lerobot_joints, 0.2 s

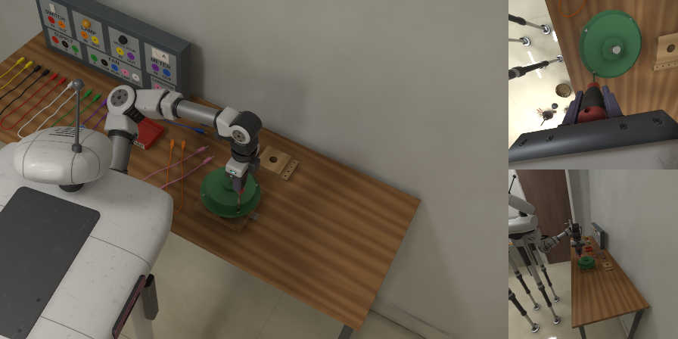R joints -20 107 67 115 64 103 -3, 534 -263 221, 0 0 -100, 99 -14 0, 33. Torso joints 552. Base. Camera -461 -525 1569, 61 14 -78, 32 -94 8
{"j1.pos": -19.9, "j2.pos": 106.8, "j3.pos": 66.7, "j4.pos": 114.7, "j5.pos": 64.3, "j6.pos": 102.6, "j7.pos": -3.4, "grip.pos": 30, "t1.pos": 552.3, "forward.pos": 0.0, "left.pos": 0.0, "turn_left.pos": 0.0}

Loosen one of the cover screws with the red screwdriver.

{"j1.pos": -19.7, "j2.pos": 106.2, "j3.pos": 66.5, "j4.pos": 114.6, "j5.pos": 64.6, "j6.pos": 103.3, "j7.pos": 27.5, "grip.pos": 0, "t1.pos": 553.3, "forward.pos": -0.1, "left.pos": 0.0, "turn_left.pos": 0.0}
